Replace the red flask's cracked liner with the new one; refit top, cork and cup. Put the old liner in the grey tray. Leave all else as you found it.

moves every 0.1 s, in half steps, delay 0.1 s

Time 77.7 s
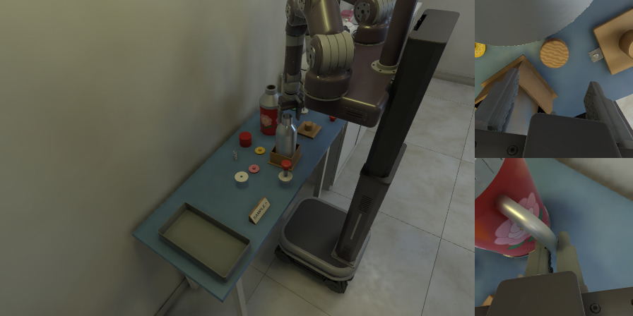C545 R537723559430571487484501599011e575613572 L543709517500600500598500521074e545584503

L486392509498556501500
L481396511497554499500
L473404522499552498500
L466418531500550500500
L459440544498548501500
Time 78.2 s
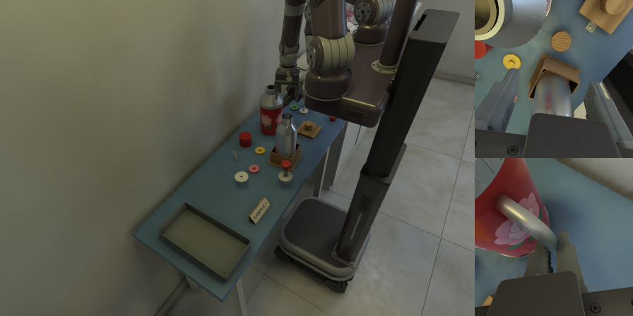C545 R537723559430571488484501599011e575613571 L538681521500600500596500470074e544559495

L454466557498544501500
L454492566500534500500
L459510568501524502500
L472524549501514502500
L487532524
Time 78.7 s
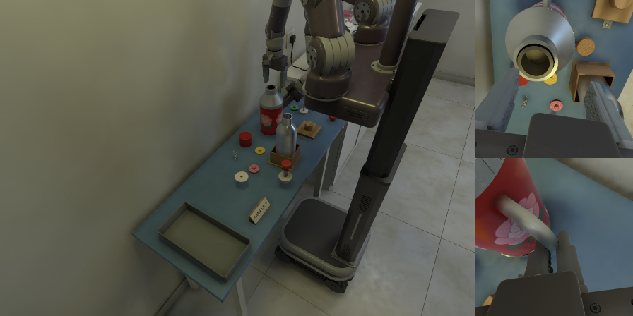C545 R537723559430571487484502599011e575613572 L527674537500600499579499438074e538560499

L495538509
L500542500503500501500
L501536497
L501526497
L501512497
